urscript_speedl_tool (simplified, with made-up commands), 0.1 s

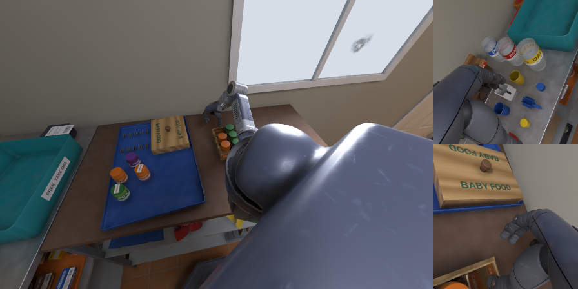R -18 536 654, 1 100 2, -86 0 51, 55, tips 15 11 125, 24 82 125, 6 82 126, -10 40 66, -22 39 59. L -528 318 -151, 0 100 0, 90 0 -44, 96, tips 15 12 123, 21 -106 124, 4 -106 125, -13 -107 122, -28 -104 102. Base. Head -56 47. Camera 662, 0 74 68, 100 0 0

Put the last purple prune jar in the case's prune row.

right: speedl(in_tool([-0.004, -0.007, -0.001, 0.00, 0.00, 0.00]), a=5)
right: rq_move(107)
right: set_thumb([0.000, 0.000, 0.000])
right: set_index([0.000, 0.000, 0.000])
right: set_middle([0.000, 0.000, 0.000])
right: set_ring([0.000, 0.000, 0.000])
right: set_little([0.000, 0.000, 0.000])
left: speedl(in_tool([0.004, 0.009, -0.005, 0.00, 0.00, 0.00]), a=5)
left: rq_move(0)
left: set_thumb([0.000, 0.000, 0.000])
left: set_index([0.000, 0.000, 0.000])
left: set_middle([0.000, 0.000, 0.000])
left: set_ring([0.000, 0.000, 0.000])
left: set_little([0.000, 0.000, 0.000])
set_base([0.053, -0.012, 0.01])
set_head([0.00, 0.00])
